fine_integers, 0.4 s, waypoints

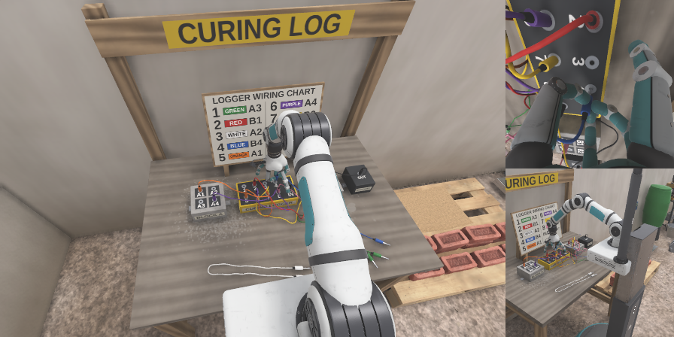R 680 -57 89, -10 -9 -99, 62 -79 1, 8, tips 0 -13 133, 89 -29 145, 6 8 131, -7 12 133, -89 -28 145. Base. Camera 19 173 976, 63 -12 -76, -18 -98 0
67956,-5746,8894,29131,10077,-1968,838,0,-1267,13271,8917,-2897,14488,637,767,13068,-685,1213,13321,-8874,-2847,14497,0,0,0

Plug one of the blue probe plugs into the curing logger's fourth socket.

68119,-5638,8657,29209,10099,-1822,0,0,-551,12767,8879,-2895,14504,408,539,12832,-345,499,12855,-8908,-2893,14504,14,-3,-4
